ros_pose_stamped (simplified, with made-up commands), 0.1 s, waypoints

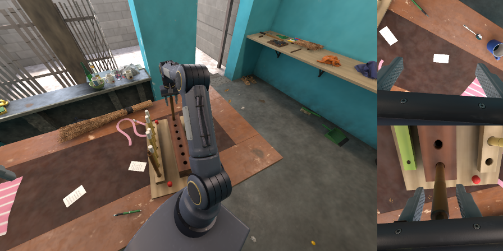R 533 -486 263, -1 0 -100, 56 83 0, 47. L 406 185 517, 0 0 -100, 0 100 0, 110. Base. Head -49 50. Camera 23 -59 830, 42 -48 -77, -76 -66 0
right_pose: {position: {x: 0.5325, y: -0.4861, z: 0.2635}, orientation: {x: -0.292, y: -0.956, z: 0.000, w: 0.003}}
right_gripper: {position: 0.0470}
left_pose: {position: {x: 0.4061, y: 0.1848, z: 0.5174}, orientation: {x: 0.000, y: -1.000, z: 0.000, w: 0.001}}
left_gripper: {position: 0.1100}
base: {forward: 0.0000, left: 0.0000, turn_left: 0.000}
head: {pan: -0.856, tilt: 0.874}

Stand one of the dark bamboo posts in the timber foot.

right_pose: {position: {x: 0.5242, y: -0.4729, z: 0.2842}, orientation: {x: -0.296, y: -0.955, z: 0.000, w: -0.001}}
right_gripper: {position: 0.0551}
left_pose: {position: {x: 0.4058, y: 0.1853, z: 0.5173}, orientation: {x: 0.000, y: -1.000, z: 0.000, w: 0.000}}
base: {forward: 0.0001, left: 0.0001, turn_left: 0.000}
head: {pan: -0.851, tilt: 0.873}
